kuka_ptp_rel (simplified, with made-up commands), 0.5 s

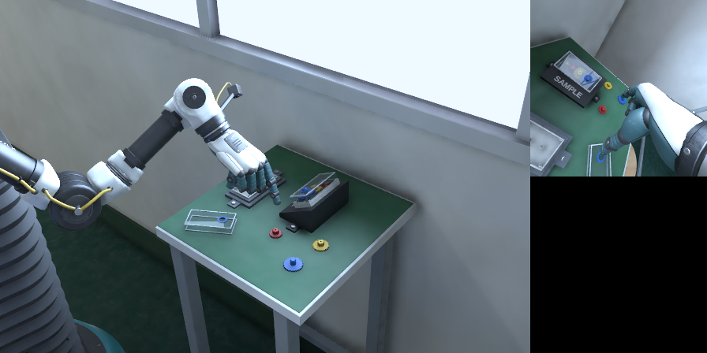R joints 34 11 89 -27 -100 57, 531 -408 900, 2 -6 -100, 33 -94 6, 72, tips 15 -12 123, 15 105 124, 6 43 74, -10 40 66, -22 39 60. Torso joints 313. Base. Camera 27 -1250 1649, 43 68 -59, 82 -57 -5

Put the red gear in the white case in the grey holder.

PTP_REL {A1 -0.86, A2 1.15, A3 -3.47, A4 1.45, A5 3.80, A6 2.06}
GRIP(42.5)
SET_thumb({thumb_x 0.1, thumb_y 14.8, thumb_z 1.4})
SET_index({index_x 1.1, index_y -27.4, index_z -17.1})
